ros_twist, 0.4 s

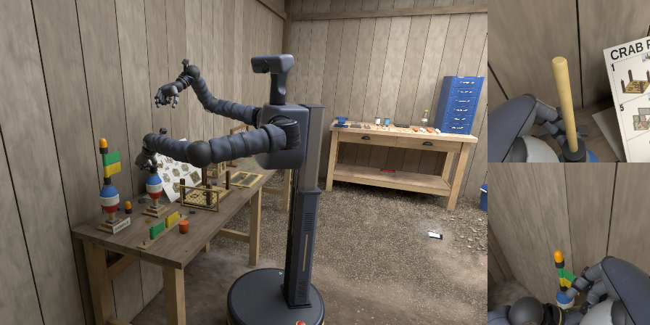R 539 -56 1295, 5 64 -77, 100 -9 0, 33, tips 15 14 124, 15 79 125, 7 44 74, -10 40 66, -21 39 60. L 621 -90 995, -26 -42 -87, -86 51 1, 19, tips 15 -29 124, 24 -63 125, 7 -64 125, -10 -41 57, -21 -40 52. Base. Camera 376 1264 1428, -14 -95 -29, -99 14 2

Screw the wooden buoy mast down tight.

right_twist: {linear: {x: 0.000, y: 0.000, z: 0.000}, angular: {x: 0.00, y: 0.00, z: 0.00}}
right_gripper: {position: 0.033}
right_thumb: {thumb_x: 0.000, thumb_y: 0.000, thumb_z: 0.000}
right_index: {index_x: 0.000, index_y: 0.000, index_z: 0.000}
right_middle: {middle_x: 0.000, middle_y: 0.000, middle_z: 0.000}
right_ring: {ring_x: 0.000, ring_y: 0.000, ring_z: 0.000}
right_little: {little_x: 0.000, little_y: 0.000, little_z: 0.000}
left_twist: {linear: {x: 0.001, y: -0.001, z: 0.000}, angular: {x: -0.02, y: 0.00, z: -0.71}}
left_gripper: {position: 0.004}
left_thumb: {thumb_x: 0.000, thumb_y: 0.000, thumb_z: 0.000}
left_index: {index_x: 0.000, index_y: 0.003, index_z: -0.001}
left_middle: {middle_x: -0.001, middle_y: 0.002, middle_z: -0.002}
left_ring: {ring_x: 0.000, ring_y: -0.002, ring_z: -0.002}
left_little: {little_x: -0.001, little_y: -0.004, little_z: -0.005}
cmd_vel: {linear: {x: 0.000, y: 0.000}, angular: {z: 0.000}}
